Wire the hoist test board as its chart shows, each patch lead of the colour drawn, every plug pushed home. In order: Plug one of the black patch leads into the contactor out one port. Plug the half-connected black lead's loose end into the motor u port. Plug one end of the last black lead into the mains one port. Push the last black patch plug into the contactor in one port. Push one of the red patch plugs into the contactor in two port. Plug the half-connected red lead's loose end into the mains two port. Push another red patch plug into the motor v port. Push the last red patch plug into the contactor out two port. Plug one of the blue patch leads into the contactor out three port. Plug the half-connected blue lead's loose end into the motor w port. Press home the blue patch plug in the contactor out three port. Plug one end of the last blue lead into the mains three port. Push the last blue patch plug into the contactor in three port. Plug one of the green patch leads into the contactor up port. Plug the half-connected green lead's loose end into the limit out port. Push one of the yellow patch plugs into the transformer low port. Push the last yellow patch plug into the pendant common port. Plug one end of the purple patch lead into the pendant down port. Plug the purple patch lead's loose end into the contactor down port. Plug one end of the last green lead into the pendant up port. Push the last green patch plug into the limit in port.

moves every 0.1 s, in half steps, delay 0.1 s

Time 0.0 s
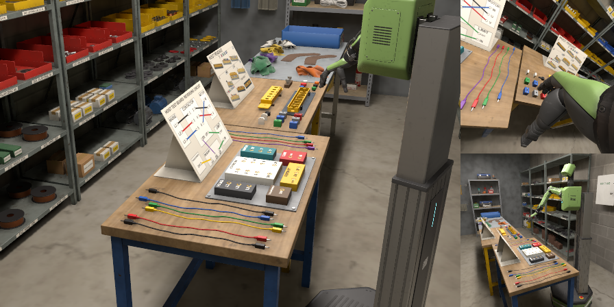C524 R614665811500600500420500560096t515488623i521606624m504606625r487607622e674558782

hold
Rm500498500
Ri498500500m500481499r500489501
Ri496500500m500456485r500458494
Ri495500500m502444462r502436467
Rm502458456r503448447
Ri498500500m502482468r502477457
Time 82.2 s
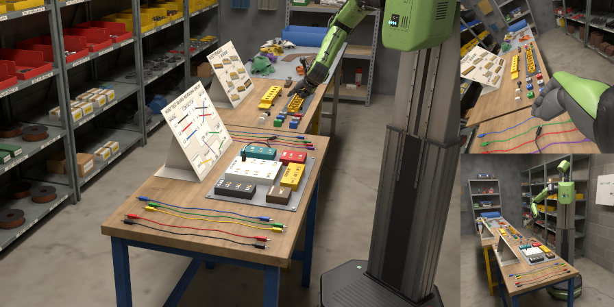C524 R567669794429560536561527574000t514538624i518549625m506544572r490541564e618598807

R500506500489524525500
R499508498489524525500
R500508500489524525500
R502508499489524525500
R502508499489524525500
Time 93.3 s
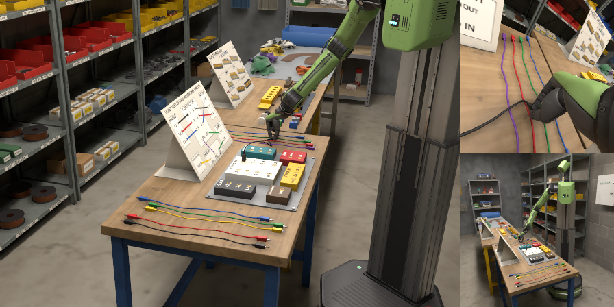C524 R550719798503600499441502580003t515533625i516559626m506544574r490541566e614617791

Rt502525490i505474489
Rm500500497r500500497
Rm500500497r500500497
R498500505500500500500t502524491m500500497
R498496505m500500497r500500497
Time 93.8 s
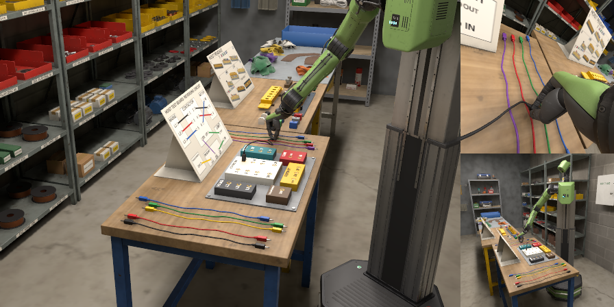C524 R550719798503600499441502580001t516534624i516557625m506544569r490541561e614617791

R501494506501500502500
R500490504499500503500m500500497r500501497
R500488500
R500486500499500503500
R500486500499500503500m500500497r500501498
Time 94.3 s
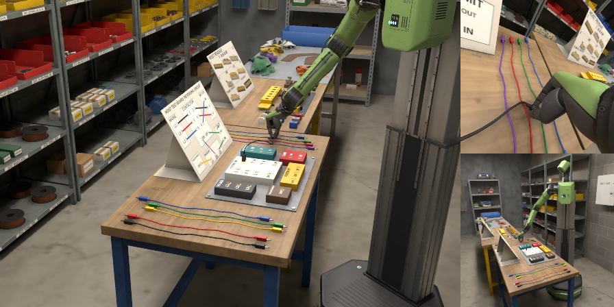C524 R550717799501600498441502580001t515535624i516557626m506544566r490542557e614614794

R500486500
R499486498
R499486498501498502500
R498484496
R501484497
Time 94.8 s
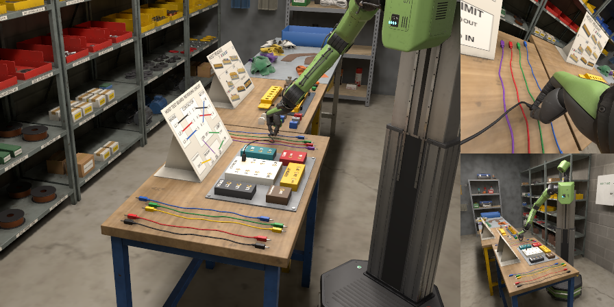C524 R550713799499600498440501580001t515535624i516557626m506544564r490542556e614611797

R502484499501498502500
R500484500
R500484500503498501500
R500484500504500500500
R502482499504500500500
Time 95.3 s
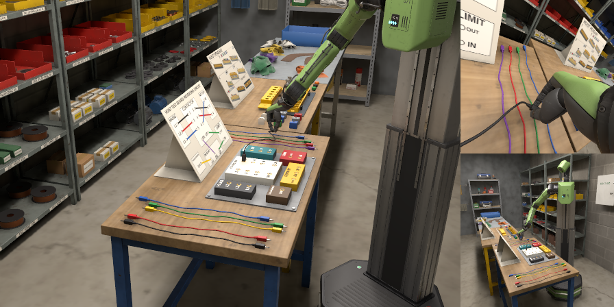C524 R550709799498600500439499579001t515535624i516557626m506544563r490542556e614608800

R502482499504498500500
R502482499504498500500
R499484498504498500500
R500486500
R502488499504498498500
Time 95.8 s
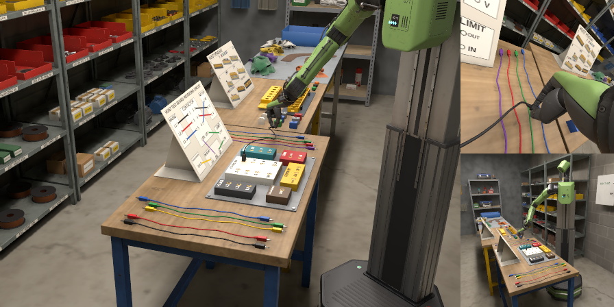C524 R550704799499600504438496578001t515535624i516557626m506544563r490542556e613604802

R502492499
R499496498
hold
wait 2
R497498493498496501500
R491494485496492500500
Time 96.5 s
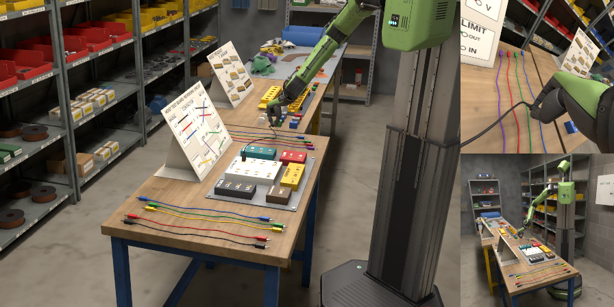C524 R550703799499600505437496578001t515535624i516557626m506544563r490542556e612603802

R486492474496486500500
R484492466494482501500
R483490459492480502500
R484488457492478502500
R483486455490478502500
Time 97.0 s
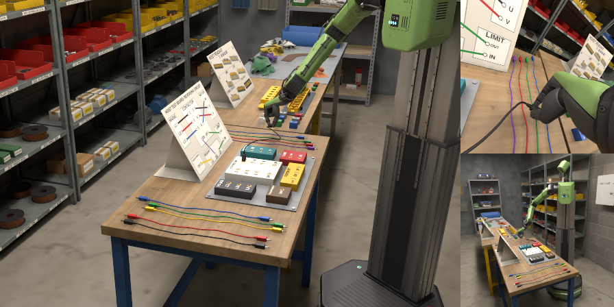C524 R546701790498600499426499568001t515535624i516557626m506544563r490542556e610602803

R485486454490478502500
R488486455492478502500
R490484454492478502500
R490484454490478502500
R492484453490478502500
